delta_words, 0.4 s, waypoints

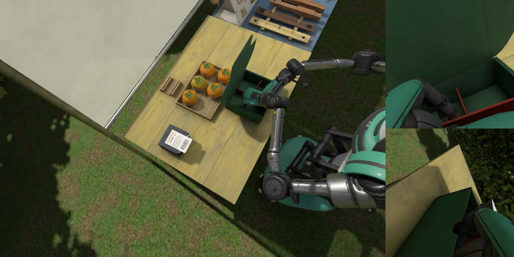R 258 964 479, -43 89 14, -44 -7 -89, 0, tips 15 38 124, 24 52 125, 6 51 125, -10 43 56, -22 42 51. L 199 927 485, 6 95 29, 87 9 -48, 0, tips 16 -38 124, 24 -50 125, 8 -52 125, -10 -43 56, -22 -42 51. Base. Camera 1809, -9 94 33, 100 10 0

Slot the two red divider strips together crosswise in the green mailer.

R left 1 tipaway 0 open 1t500515494i498494497m500491496r500500500l500500500 L left 1 down 10 away 1 tipaway 0 open 1t503482493i497508497m498509496r500501500l501501501 B500500500
